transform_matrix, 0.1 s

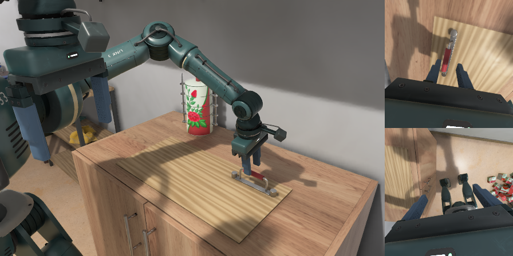R 352 17 384, 0 0 -100, 0 -100 0, 110. L 513 466 88, 7 19 -98, -33 -92 -21, 38. Base. Camera 656 -242 553, -38 82 -43, 91 41 -3
right matrix: 1.000 0.000 0.000 0.352 0.000 -1.000 0.001 0.017 0.000 -0.001 -1.000 0.384; gripper: 0.110
left matrix: 0.941 -0.333 0.069 0.513 -0.340 -0.920 0.194 0.466 -0.001 -0.206 -0.979 0.088; gripper: 0.038
base: 0.000 0.000 0.000

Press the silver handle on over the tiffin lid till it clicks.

right matrix: 1.000 -0.001 0.000 0.352 -0.001 -1.000 0.001 0.017 0.000 -0.001 -1.000 0.383
left matrix: 0.940 -0.333 0.069 0.513 -0.340 -0.920 0.194 0.471 -0.001 -0.206 -0.979 0.084
